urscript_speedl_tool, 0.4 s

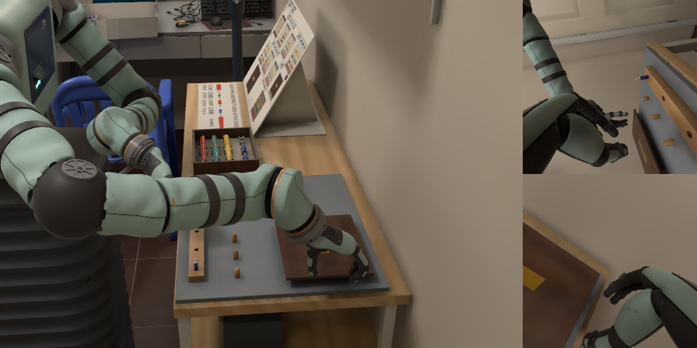R 116 607 766, -1 99 17, 100 2 -5, 49, tips 13 8 105, 20 70 105, 5 71 106. L -119 554 918, 81 59 7, -24 22 94, 4, tips 13 -27 105, 13 -51 105, 6 -36 62. Base. Camera 661, 0 48 88, 100 0 0

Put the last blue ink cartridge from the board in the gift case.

speedl(in_tool([0.000, 0.000, 0.000, 0.00, 0.00, 0.00]), a=5) # right
rq_move(99) # right
set_thumb([0.000, 0.000, 0.000]) # right
set_index([0.000, 0.000, 0.000]) # right
set_middle([0.000, 0.000, 0.000]) # right
speedl(in_tool([0.111, -0.187, -0.032, 0.35, -0.37, 0.74]), a=5) # left
rq_move(241) # left
set_thumb([0.000, 0.000, 0.000]) # left
set_index([0.000, 0.000, 0.000]) # left
set_middle([0.000, 0.000, 0.000]) # left
set_base([0.000, 0.000, 0.000])
